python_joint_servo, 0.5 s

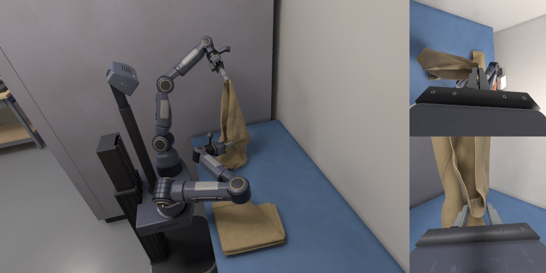R joints 16 78 76 133 24 -80 -102, 428 94 205, 79 54 -28, 60 -79 16, 42. L joints -17 16 -22 44 33 104 1, 475 189 549, 25 -70 -67, -19 -71 67, 4. Torso joints 484. Base. Camera 234 -966 1049, 5 81 -58, 98 -17 -14
right.servo_j([0.285, 1.365, 1.322, 2.329, 0.413, -1.401, -1.781])
right.gripper.move(0.042)
left.servo_j([-0.300, 0.279, -0.386, 0.769, 0.580, 1.807, 0.024])
left.gripper.move(0.004)
torso.move(0.484)
base.move(0.000, 0.000, 0.000)

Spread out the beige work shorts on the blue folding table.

right.servo_j([0.286, 1.364, 1.323, 2.328, 0.415, -1.399, -1.782])
right.gripper.move(0.031)
left.servo_j([-0.299, 0.279, -0.386, 0.768, 0.582, 1.808, 0.023])
left.gripper.move(0.005)
